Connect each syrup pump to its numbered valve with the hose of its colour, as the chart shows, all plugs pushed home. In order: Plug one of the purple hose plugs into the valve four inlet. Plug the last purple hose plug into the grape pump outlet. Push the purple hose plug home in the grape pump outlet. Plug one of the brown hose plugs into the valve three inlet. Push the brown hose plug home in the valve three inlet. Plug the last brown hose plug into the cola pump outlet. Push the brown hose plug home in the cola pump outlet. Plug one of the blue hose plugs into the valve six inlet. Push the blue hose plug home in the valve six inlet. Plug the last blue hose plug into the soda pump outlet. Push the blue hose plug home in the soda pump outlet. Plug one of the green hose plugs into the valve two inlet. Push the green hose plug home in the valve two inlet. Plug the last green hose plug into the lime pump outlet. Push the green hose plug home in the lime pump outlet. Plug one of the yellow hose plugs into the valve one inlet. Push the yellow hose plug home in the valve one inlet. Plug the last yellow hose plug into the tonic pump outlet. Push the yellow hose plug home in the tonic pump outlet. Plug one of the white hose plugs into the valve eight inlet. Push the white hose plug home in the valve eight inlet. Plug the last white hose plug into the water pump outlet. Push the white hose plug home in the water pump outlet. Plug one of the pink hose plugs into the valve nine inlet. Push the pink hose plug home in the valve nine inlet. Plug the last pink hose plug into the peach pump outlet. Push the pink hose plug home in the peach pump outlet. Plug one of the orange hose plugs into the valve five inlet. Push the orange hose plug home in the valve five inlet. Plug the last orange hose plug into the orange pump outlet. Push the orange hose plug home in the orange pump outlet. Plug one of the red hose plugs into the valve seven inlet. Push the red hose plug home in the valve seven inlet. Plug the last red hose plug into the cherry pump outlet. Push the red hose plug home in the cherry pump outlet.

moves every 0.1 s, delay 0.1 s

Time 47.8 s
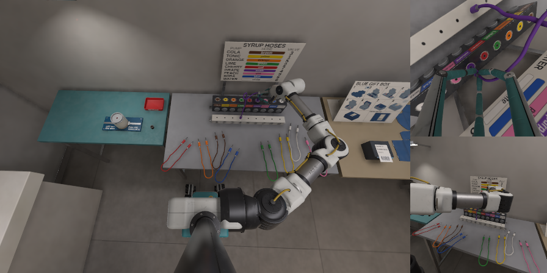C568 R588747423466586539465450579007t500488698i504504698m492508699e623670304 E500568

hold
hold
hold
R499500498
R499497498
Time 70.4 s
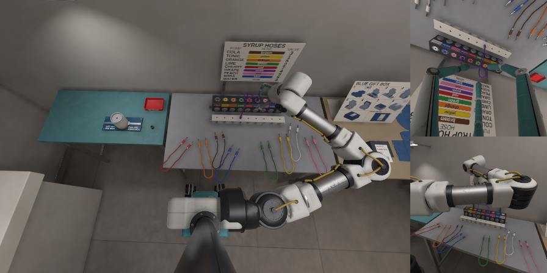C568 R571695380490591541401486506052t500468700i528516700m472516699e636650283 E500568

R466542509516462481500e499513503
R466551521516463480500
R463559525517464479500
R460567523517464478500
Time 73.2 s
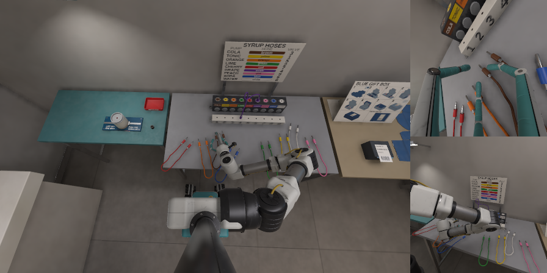C568 R517774360483560578512580441046t500472700i525515700m474515699e612699302 E500568

R499523506t500506500i496497500m504498500
R499518502499499499500t500506500i496497500m504498500
R499513500t500506500i496497500m504498500
R498508499t500506500i496498500m504498500
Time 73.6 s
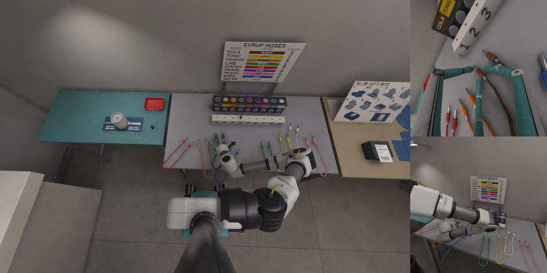C568 R517782363483562577514579440031t500481700i519511699m480511699e611701302 E500568

R499505499500500500500t500506500i496498500m504498501
Rt500506500i495499500m504500501
R500503500t500506500i495500501m504500501
Rt500506500i496500501m505500501
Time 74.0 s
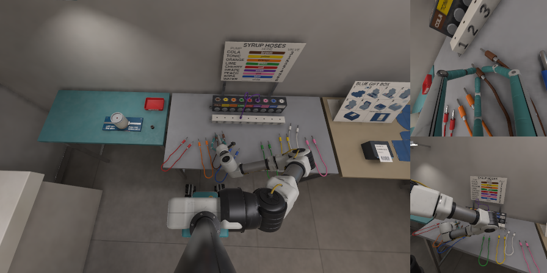C568 R517783363482562577514579440016t500488700i514506699m485506699e611701302 E500568

Rt500501500i495500501m505500501
Ri500502500m505500500
Rt500504499i497501499m503501499
Rt500510497i490497497m509497497
Rt500515495i483493494m515494494
Rt500517493i480491492m519491492
Ri481491492
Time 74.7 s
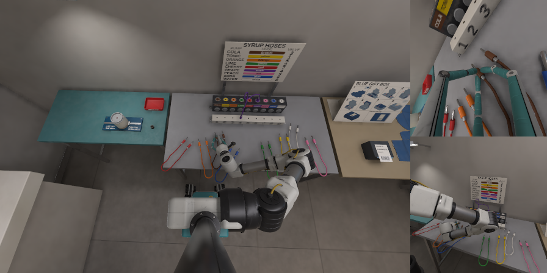C568 R517783363482561577513579440009t500491699i511504699m489504699e610701302 E500568

R500500498
R500498498t500514495
R500492498
R499484498
R499477501499502503500
R498474504496506508500i480490492m519490492
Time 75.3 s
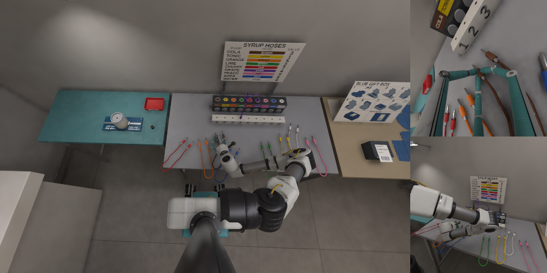C568 R517781362482562577514579440008t500493699i511505699m489505699e611701302 E500568

R501474509493510515500e513484497
R505474514489515522500
R511476517487519527500
R517479518485522530500
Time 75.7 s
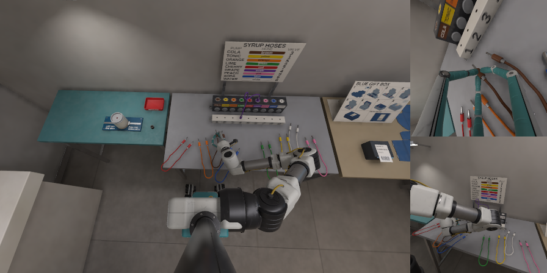C568 R517773365481564574496575434008t500493699i511505699m489505699e615696301 E500568

R521480516484523530500
R524481514483524530500
R525481510483524530500
R527482506482525529500
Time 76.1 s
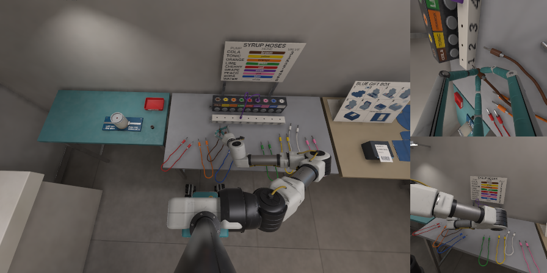C568 R523767370476570567456554428008t500493698i511505699m489505699e622690295 E500568

R527481502482526528500
R525481499481526527500t500512496i480490491
R524482498480527526500
R523482498480527525500
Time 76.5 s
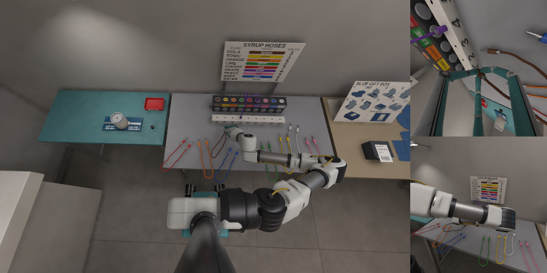C568 R532762372471575560423519439008t500493699i511505699m489505699e629683287 E500568

R524484500479527524500
R524486503479528523500
R523489507478528522500
R522491513478529521500e506480497
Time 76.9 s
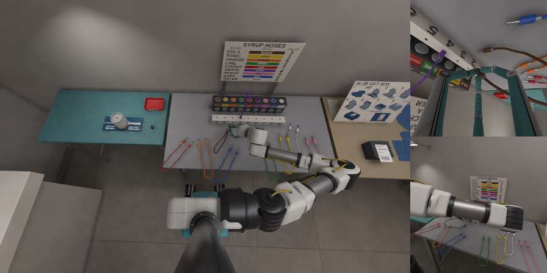C568 R540757371466579551408482466008t500493699i512505699m489505699e634676281 E500568

R520493518477529521500t500511497i478491491e502485503
R518495524477529520500e499489509
R513497528476529519500e495495516
R507500533477529517500e489501526
